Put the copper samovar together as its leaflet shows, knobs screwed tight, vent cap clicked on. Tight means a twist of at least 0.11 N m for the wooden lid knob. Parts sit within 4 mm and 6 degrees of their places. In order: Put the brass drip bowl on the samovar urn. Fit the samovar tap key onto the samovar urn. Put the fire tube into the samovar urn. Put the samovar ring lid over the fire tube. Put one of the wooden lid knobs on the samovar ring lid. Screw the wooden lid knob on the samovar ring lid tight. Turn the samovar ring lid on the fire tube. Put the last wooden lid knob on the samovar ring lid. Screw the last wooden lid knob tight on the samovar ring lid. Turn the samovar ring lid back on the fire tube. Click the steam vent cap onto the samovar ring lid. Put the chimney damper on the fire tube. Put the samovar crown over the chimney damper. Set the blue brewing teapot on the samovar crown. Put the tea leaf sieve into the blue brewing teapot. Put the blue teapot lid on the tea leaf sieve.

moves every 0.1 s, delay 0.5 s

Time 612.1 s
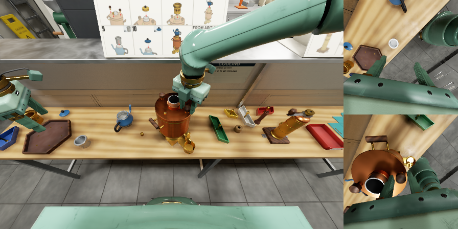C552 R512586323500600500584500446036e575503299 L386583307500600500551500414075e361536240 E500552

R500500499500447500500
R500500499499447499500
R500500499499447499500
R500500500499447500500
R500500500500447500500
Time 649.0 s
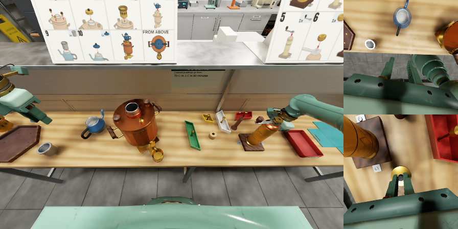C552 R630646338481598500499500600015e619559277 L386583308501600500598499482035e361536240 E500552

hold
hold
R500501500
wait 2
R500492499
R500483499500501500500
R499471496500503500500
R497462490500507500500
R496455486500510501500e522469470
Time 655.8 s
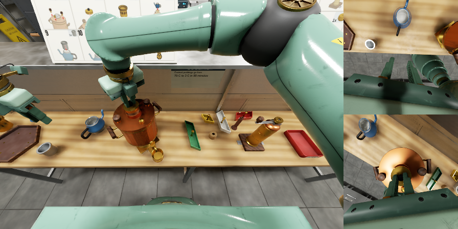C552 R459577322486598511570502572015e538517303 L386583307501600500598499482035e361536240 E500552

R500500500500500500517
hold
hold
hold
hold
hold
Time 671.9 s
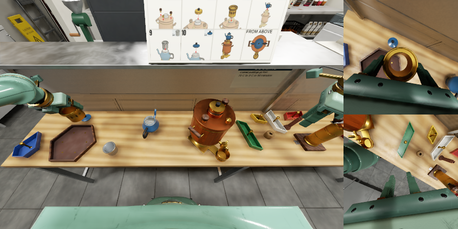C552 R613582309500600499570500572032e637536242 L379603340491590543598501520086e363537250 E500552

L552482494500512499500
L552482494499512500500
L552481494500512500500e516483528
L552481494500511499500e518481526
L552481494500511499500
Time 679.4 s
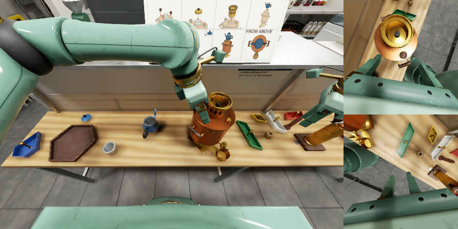C552 R613582309500600500570500572032e637536241 L521574315541591505512501401102e428523306 E500552

L480523499501519502500
L479522499501518502500
L479522499501518503500
L479522499501518503500
L479523499502519502500
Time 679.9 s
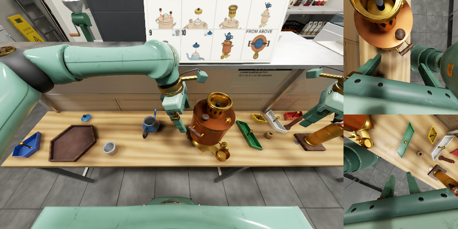C552 R613582309500600500570500572032e637536241 L509587313535593490473500404102e418537306 E500552

L479523500502519502500
L479523500502519502500
L479523499502518502500
L479522499502518502500
L478522500502519502500
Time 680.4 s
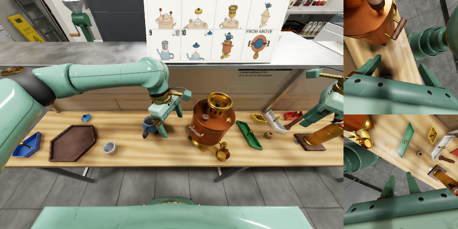C552 R613582309500600500570500572032e637536241 L498598313527595482444500417102e414544304 E500552

L479522501502518501500
L479523501502518501500
L479522501503519501500
L480521502503519501500
L482518504503518501500
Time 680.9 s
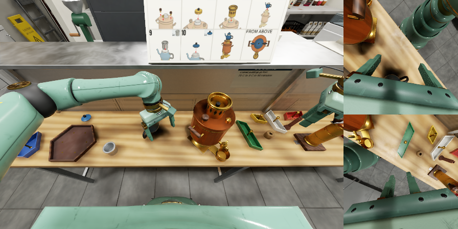C552 R613582309500600500570500572032e637536241 L487611313516596478419500442102e410552302 E500552

L484516507503518501500
L486512512502518500500
L488509515501518500500
L491506518501519500500
L493503521501519500500
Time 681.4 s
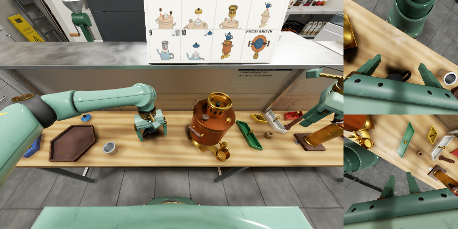C552 R613582309500600500570500572032e637536242 L476623314506597478404500474102e407560298 E500552

L495499525501518500500
L497497528500518500500
L497497529500519500500
L497497528501519500500
L498497523501515500500
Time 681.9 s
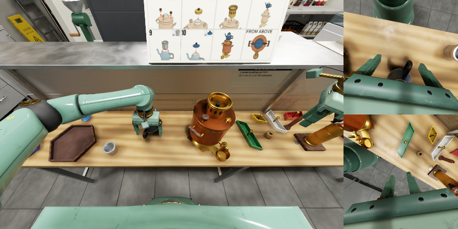C552 R613582309500600500570500572032e637536241 L469628322499598479400500509102e408563297 E500552

L499497517501511500500
L499498509501506500500
hold
hold
hold
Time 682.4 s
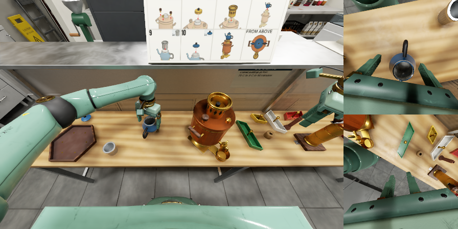C552 R613582309500600500570500572032e637536241 L467627336491598481409500542102e416563301 E500552

hold
hold
L500500500
hold
hold
L500500499
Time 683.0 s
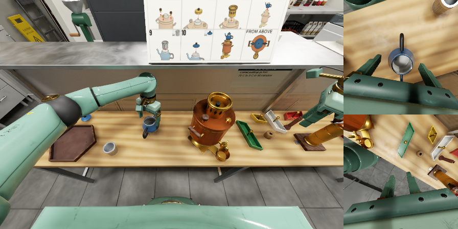C552 R613582309500600500570500572032e637536242 L467627340490598482413500549102e419563302 E500552

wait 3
L500501504500500500492
L499504508
L499507508
L499509506
L499509503
L500508500
L500505499
hold
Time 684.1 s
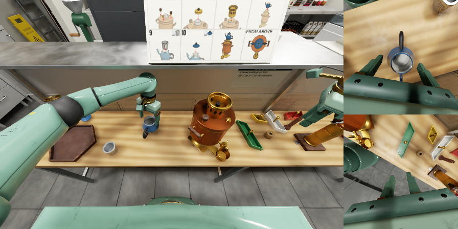C552 R613582309500600500570500572032e637536242 L467628342490598482413500549094e421564302 E500552

hold
L500499500500500500460
L500499500500500500460
L500499500500500500460
L500500499500500500460
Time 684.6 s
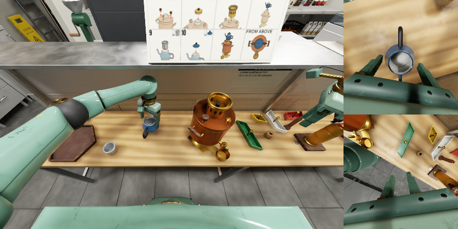C552 R613582309500600500570500572032e637536241 L466632343490598482413500549094e423566301 E500552

L500500499500500500490
L500500499500500500490
L500500499500500499490
hold
L500500500500500500500
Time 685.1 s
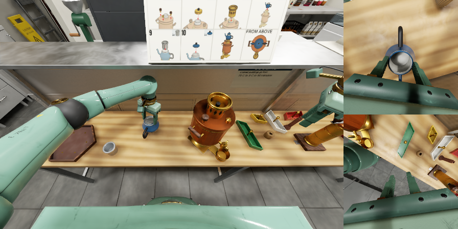C552 R613582309500600500570500572032e637536242 L466632343490598482413500549064e423566302 E500552

hold
hold
L500493496500499500500
L501487491500496500500
L503487480500490500500
L504490468500485500500
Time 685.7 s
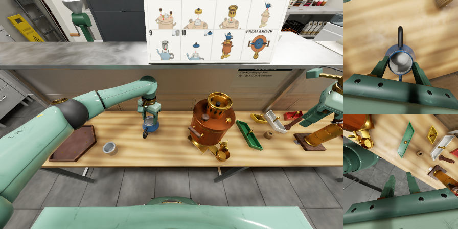C552 R613582309500600500570500572032e637536242 L467632343490598482413500549064e423566302 E500552

L504491461499483500500e476492495
L505491461499482500500e478491496
L507489464499481500500
L509487467499481500500
L510482474499482500500
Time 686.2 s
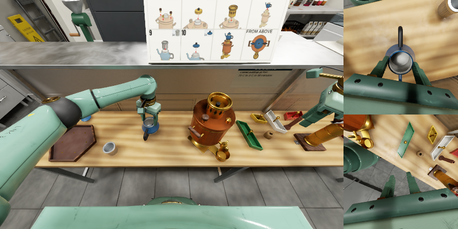C552 R613582309500600500570500572032e637536241 L468628337492598482408499540064e419564301 E500552

L512479480499482500500
L514474486499482500500
L516471490499482500500
L517468494500482500500
L518466496500482500500
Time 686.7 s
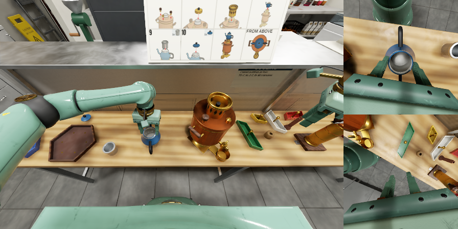C552 R613582309500600500570500572032e637536241 L472622317499598480400500503064e407559299 E500552

L517466496500482500500
L517467496499482500500
L518466496499482500500
L517467496500482500500
L517467496500482500500
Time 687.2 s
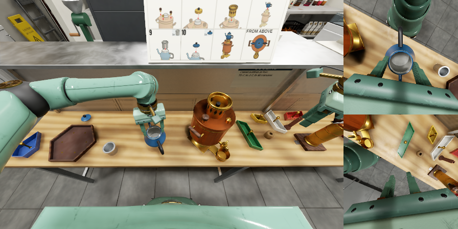C552 R613582309500600500570500572032e637536241 L481606312506598481405500469064e408548301 E500552

L517467497500482500500
L517466497500482500500
L517466496500482500500
L517467496500482500500
L517467497500482500500
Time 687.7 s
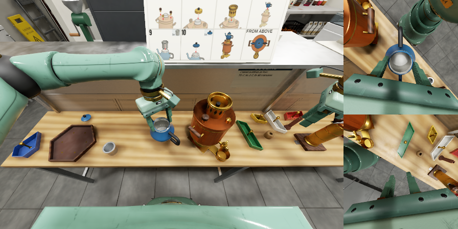C552 R613582309500600499570500572032e637536241 L489590310512598484419500441064e411537303 E500552

L517467497500482500500
L517467496500482500500
L517467497500482500500
L517469498500483500500
L519472500500483499500
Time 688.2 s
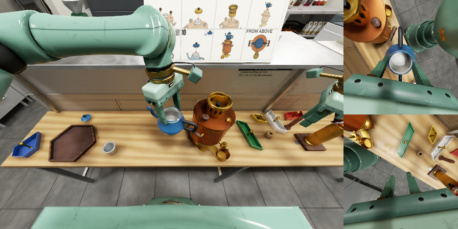C552 R613582309500600500570500572032e637536241 L499571309517598489447500415064e419518303 E500552

L521476503500482499500
L522481506500482500500
L524486509501482500500
L527490513501482500500
L528493515500482500500
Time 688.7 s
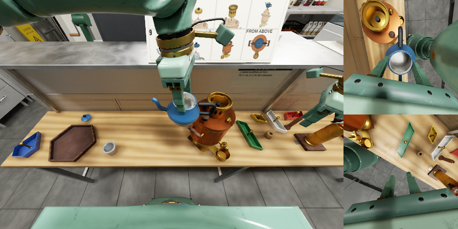C552 R613582309500600500570500572032e637536241 L508556307519598495475500403064e425506300 E500552

L529496516500482500500
L530497518501482499500
L530497518501482499500e534509500
L528497516501483500500e533516502
L522498513501486500500e528515501
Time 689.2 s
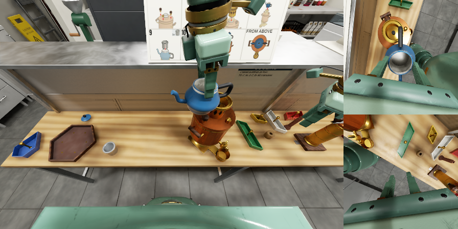C552 R613582309500600500570500572032e637536241 L521548313520598502509500400064e438497296 E500552

L515499510501490500500e519512500
L507499505500495499500
L502499501
hold
hold
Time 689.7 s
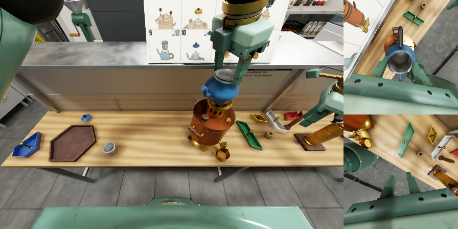C552 R613582309500600500570500572032e637536241 L537547322518598509541500409064e457499295 E500552

hold
hold
hold
L500503500
L501507500501500500500
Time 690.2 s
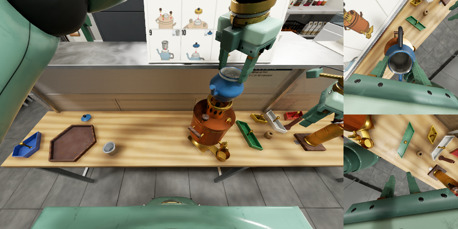C552 R613582309500600500570500572032e637536241 L540547324518598510547500412064e462502295 E500552

L501508501
L501508501
L500508501
L500508500
L500507500
L500507500
L500506499
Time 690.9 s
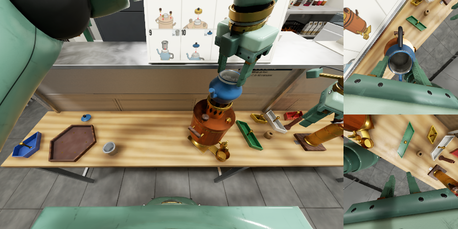C552 R613582309500600500570500572032e637536241 L540550324518598510547501412064e462504296 E500552

L499505499
hold
hold
L500501500500501500500
hold
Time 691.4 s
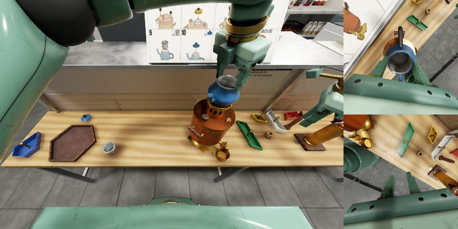C552 R613582309500600500570500572032e637536241 L541555325518598511547501412064e462506297 E500552

hold
L500502500500500500516
hold
hold
hold
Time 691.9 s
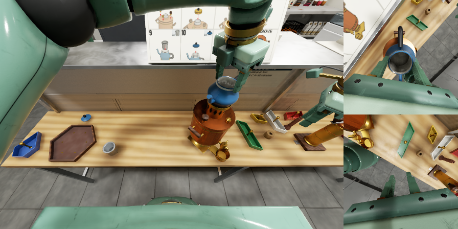C552 R613582309500600500570500572032e637536242 L541555325519598511547501412064e462507298 E500552

hold
hold
hold
L499491499500500500511
L497483498
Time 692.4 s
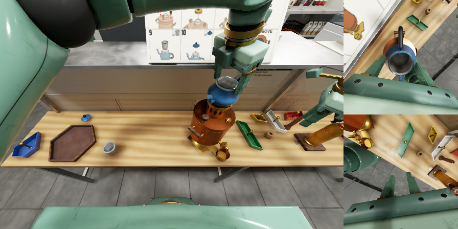C552 R613582309500600500570500572032e637536242 L541556325518598511547501412080e462507298 E500552

L494479498
L488479499
L474484500500499499500
L459491501501499499500
L450498500501499498500
L447503499
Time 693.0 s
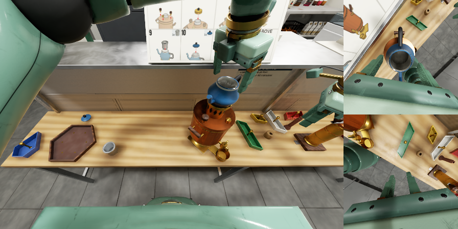C552 R613582309500600500570500572032e637536242 L539550324518598511547501412091e461504297 E500552

L449512498500500499500e446503501
L452520496500500499500
L454527493500499499500
L457532492500499499500
L458534492500500499500
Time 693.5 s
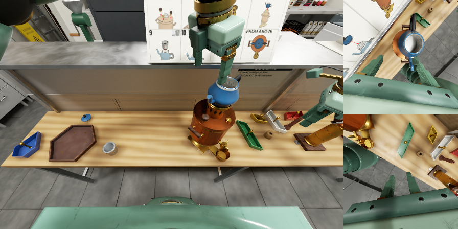C552 R613582309500600500570500572032e637536241 L521546324521597513548501412091e444500298 E500552

L458534492500500499500
L459533492500499499500
L459533492500499499500
L459534492500500499500
L459533492501500499500
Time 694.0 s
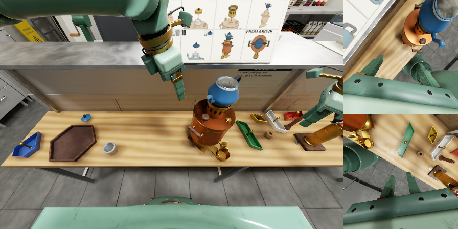C552 R613582309500600500570500572032e637536241 L494561321524596514549501413091e411509297 E500552

L460534492501499499500
L461534492501499499500
L461535492
L461536491500500499500
L462536491501499498500
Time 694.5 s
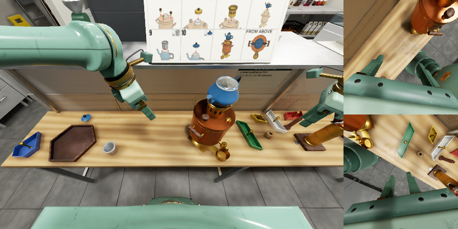C552 R613582309500600500570500572032e637536241 L474578317527595515549500413091e392521291 E500552

L462536491501499498500
L461536492
L461536492501499499500
L462535492501499498500
L462535492
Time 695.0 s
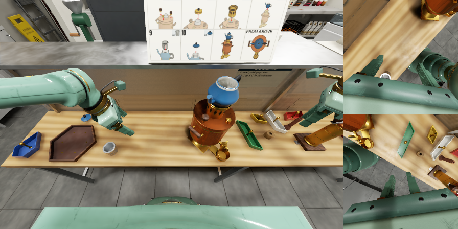C552 R613582309500600500570500572032e637536241 L453597313529594517550500413091e374535274 E500552

L463534492501500499500
L467531493501500499500
L475523494501499499500
L483515496
L492507498
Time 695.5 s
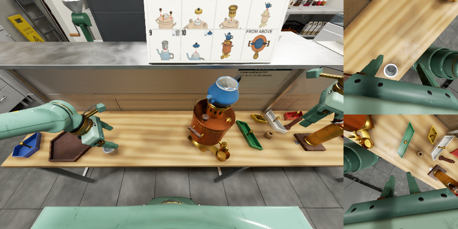C552 R613582309500600500570500572032e637536242 L432617308532593519551499414091e364543254 E500552

hold
L500500500
hold
hold
hold
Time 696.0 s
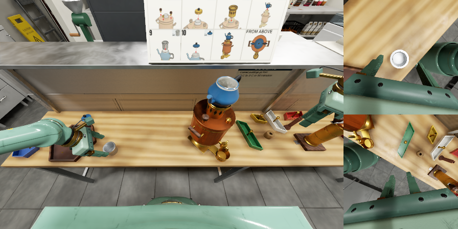C552 R613582309500600500570500572032e637536242 L418630306534592520551500414091e362545244 E500552

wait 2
L501504501
L502510501
L503514502
L503514502
L503512502
L503509501
L501505500
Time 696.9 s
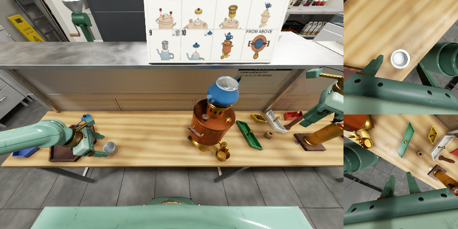C552 R613582309500600500570500572032e637536242 L419632306533592520551500414091e362546246 E500552

hold
hold
L500499500
hold
hold
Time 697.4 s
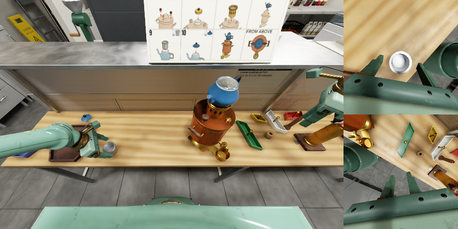C552 R613582309500600500570500572032e637536242 L420638307534592520551500414091e363548249 E500552

L500500500500500500460
L500500500500500500460
L500500499500500500460
L500499499500500500460
L500499500500500500490
L500499500500500500490
L500500500500500500490
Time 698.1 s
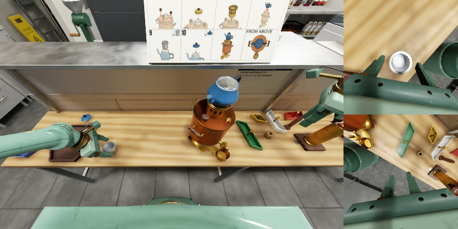C552 R613582309500600500570500572032e637536242 L420638307533592520552500414067e363548249 E500552

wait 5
L500491500
L502482500
L510474501500501500500
L519469502500502500500
L528465504500502500500e502492511
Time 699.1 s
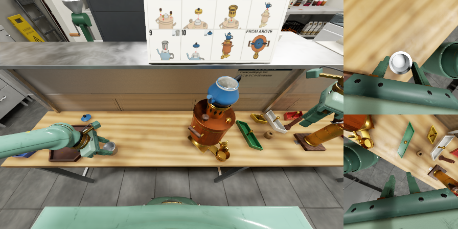C552 R613582309500600500570500572032e637536242 L420638307533592520552500414059e363548249 E500552

L535463505500502500500
L537462505500503500500
L538462505499503499500
L537462505499503499500
L537462505
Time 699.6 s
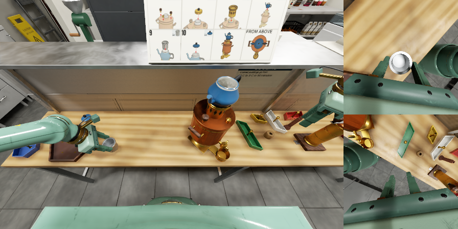C552 R613582309500600500570500572032e637536242 L426626308534592520550500414059e362546248 E500552

L538462505500502500500
L537463505500503500500e518481533
L538462506500503500500
L538462506500503499500
L538464505500503499500
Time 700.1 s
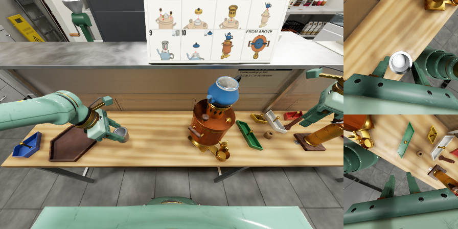C552 R613582309500600500570500572032e637536242 L446605311535592517546499411059e366542261 E500552

L538464505501503500500
L539463506501503500500
L538463506500503499500
L539463505500503499500
L538463505500503499500
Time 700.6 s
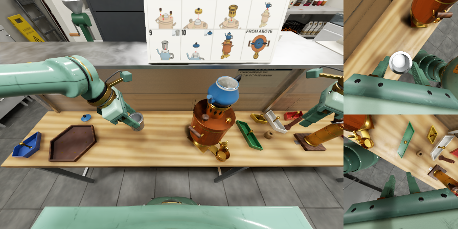C552 R613582309500600500570500572032e637536241 L468583314535592516542499409059e380529282 E500552

L538463505
L539463505500502499500
L539463506501503500500
L538463506501503500500
L539464505500503499500
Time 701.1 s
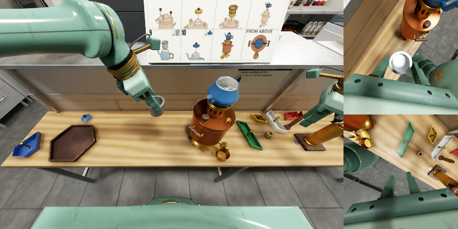C552 R613582309500600500570500572032e637536241 L487565317536592514537500407059e395518292 E500552

L541468505500503499500
L544474505501503499500
L548481505501502499500
L548490505501502499500
L545496504
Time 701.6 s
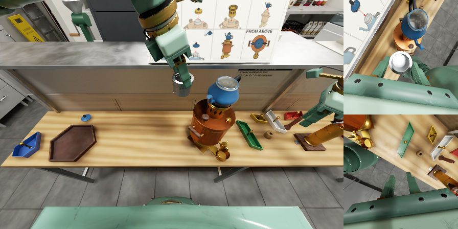C552 R613582309500600500570500572032e637536241 L508545320536592512532500405059e416506298 E500552

L534499503501501499500e536500496
L521500502
L509500501
L502500501
L500500500500500500500
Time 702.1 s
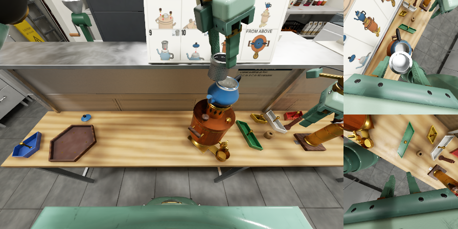C552 R613582309500600500570500572032e637536242 L533535323537592510528499404059e442500299 E500552

hold
hold
hold
hold
hold
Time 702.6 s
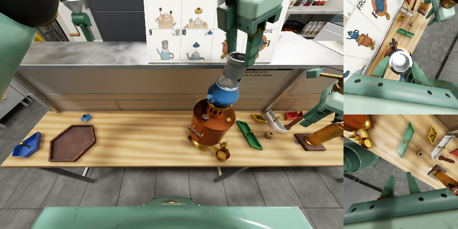C552 R613582309500600500570500572032e637536241 L541535324538592510527500404059e453501297 E500552

hold
L499503500
L499507501
L499510502
L499510501
L499510500
L500510499
L500511499
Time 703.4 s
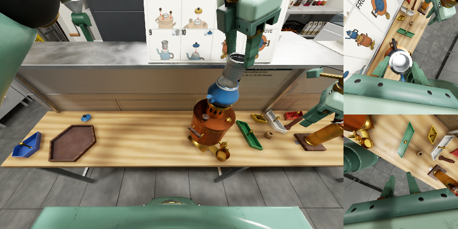C552 R613582309500600500570500572032e637536241 L541536324538592510527500404059e453501297 E500552

L500512499
L499512500
L499511500
L499511499
L500511499
